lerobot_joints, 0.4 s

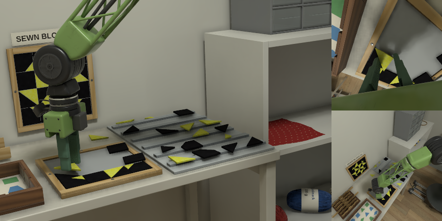R joints -16 54 80 0 46 4, 974 260 26, 0 0 -100, 20 -98 0, 34. Torso joints 607. Base. Camera 241 1071 442, 49 -83 -27, -87 -49 -5
{"j1.pos": -15.9, "j2.pos": 54.2, "j3.pos": 79.8, "j4.pos": 0.2, "j5.pos": 46.0, "j6.pos": 4.0, "grip.pos": 32, "t1.pos": 607.4, "forward.pos": 0.0, "left.pos": 0.0, "turn_left.pos": 0.0}

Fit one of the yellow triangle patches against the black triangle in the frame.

{"j1.pos": -15.9, "j2.pos": 54.7, "j3.pos": 79.9, "j4.pos": 0.2, "j5.pos": 45.4, "j6.pos": 4.0, "grip.pos": 28, "t1.pos": 607.5, "forward.pos": 0.1, "left.pos": 0.0, "turn_left.pos": 0.0}
